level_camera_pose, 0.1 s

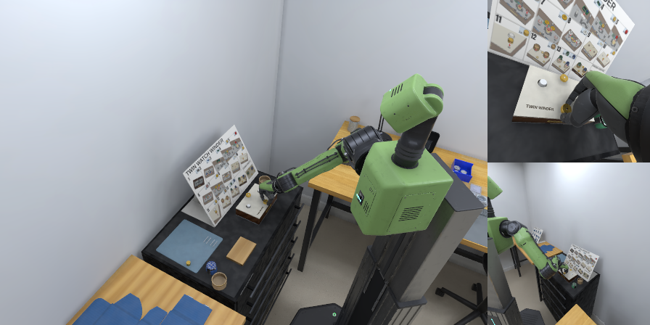R 122 1197 1111, 0 100 1, -61 -1 80, 11, tips 15 28 124, 15 64 126, 7 44 69, -10 42 61. Base. Camera 2147, 1 66 76, 100 -2 0
R530799528500600501439499580011t500500500i500500500m500500500r500500500 B500500500

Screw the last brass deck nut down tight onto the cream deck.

R530799528501600501439500580016t497496500i503503500
